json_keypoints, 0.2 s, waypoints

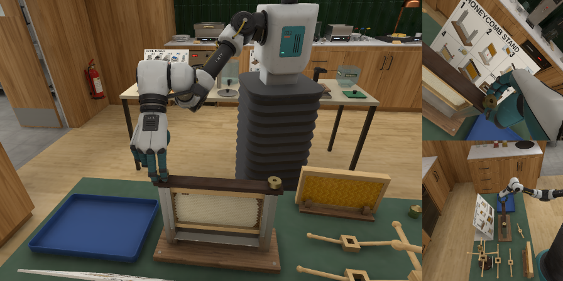R 549 -476 253, -1 -1 -100, 100 -8 -1, 22, tips 13 30 123, 24 67 126, 6 66 125, -10 42 57, -22 41 51. Base. Camera 1013 -397 599, -86 7 -50, 9 100 -2
{"arm": {"points": [550.1, -475.1, 373.4, 528.3, -474.4, 253.6, 570.0, -477.8, 253.2], "thumb": [13.0, 29.8, 123.2], "index": [23.7, 67.1, 125.5], "middle": [5.6, 66.2, 124.6], "ring": [-9.8, 41.7, 56.7], "little": [-21.6, 40.9, 51.5]}, "base": [0.0, 0.0, 0.000]}

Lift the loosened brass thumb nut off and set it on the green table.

{"arm": {"points": [549.7, -475.0, 373.2, 536.9, -479.4, 253.2, 561.7, -470.0, 253.2], "thumb": [16.2, 47.2, 117.4], "index": [22.2, 56.2, 123.0], "middle": [5.5, 58.0, 121.2], "ring": [-9.8, 42.4, 56.1], "little": [-21.2, 41.0, 51.4]}, "base": [-0.1, 0.1, 0.000]}
